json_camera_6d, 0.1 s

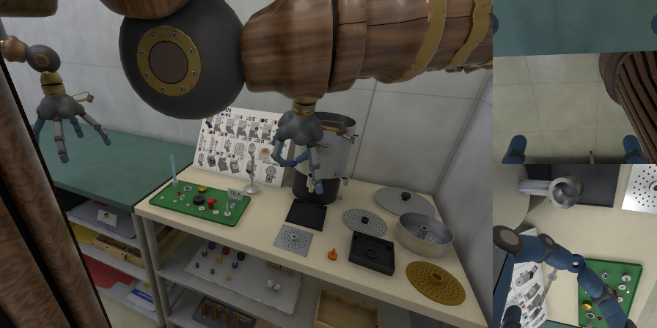R 148 -2 760, -1 76 65, -91 25 -31, 14, tips 0 -16 163, 128 0 172, 0 17 163, -121 0 174. L -620 -68 873, -2 88 47, 94 -14 31, 195, tips 0 110 179, 110 0 179, 0 -110 179, -110 0 179. Base. Camera 548, 2 -89 -46
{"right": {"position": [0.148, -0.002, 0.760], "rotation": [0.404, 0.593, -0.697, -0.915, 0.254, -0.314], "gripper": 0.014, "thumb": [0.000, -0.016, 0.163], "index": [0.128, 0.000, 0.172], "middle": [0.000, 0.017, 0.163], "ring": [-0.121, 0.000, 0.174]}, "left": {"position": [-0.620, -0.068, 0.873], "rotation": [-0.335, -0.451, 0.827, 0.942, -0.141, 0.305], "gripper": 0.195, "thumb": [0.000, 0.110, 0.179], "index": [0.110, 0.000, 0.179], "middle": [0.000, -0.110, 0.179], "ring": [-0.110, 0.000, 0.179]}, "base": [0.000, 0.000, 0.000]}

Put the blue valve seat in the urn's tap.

{"right": {"position": [0.194, -0.002, 0.747], "rotation": [0.381, 0.610, -0.695, -0.925, 0.249, -0.288], "gripper": 0.000, "thumb": [0.000, -0.014, 0.160], "index": [0.132, 0.000, 0.169], "middle": [0.000, 0.012, 0.159], "ring": [-0.121, 0.000, 0.174]}, "left": {"position": [-0.620, -0.068, 0.873], "rotation": [-0.335, -0.452, 0.827, 0.942, -0.140, 0.305], "gripper": 0.195, "thumb": [0.000, 0.110, 0.179], "index": [0.110, 0.000, 0.179], "middle": [0.000, -0.110, 0.179], "ring": [-0.110, 0.000, 0.179]}, "base": [0.000, 0.000, 0.000]}
